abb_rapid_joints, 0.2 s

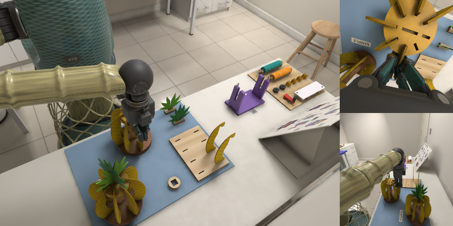R joints 106 15 83 105 103 84 -102, 617 153 140, 1 0 -100, -18 98 0, 2. Torso joints 533. Camera 1047 52 760, -59 27 -76, 36 93 5
MoveAbsJ [105.9,15.3,83.1,105.2,103.5,83.6,-101.9], vmax, fine, tool0;
g_MoveTo 2.3;
Set_torso [532.6];

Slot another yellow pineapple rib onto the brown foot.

g_MoveTo 12.3;
